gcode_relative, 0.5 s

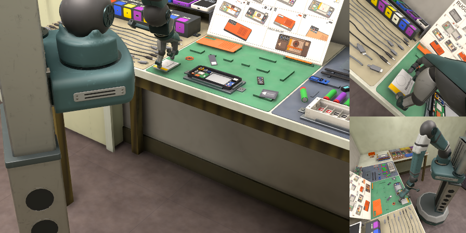R 354 386 22, -8 8 -99, 75 66 -1, 41, tips 16 9 117, 15 85 119, 7 43 74. Base. Camera -100 -1131 767, 26 82 -51, 95 -30 0

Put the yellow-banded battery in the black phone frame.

G91 G1 X-0.1 Y0.7 Z-5.1 A0.0 B0.0 C0.0 S38.5
M100 (thumb) 0.1 3.1 -3.5
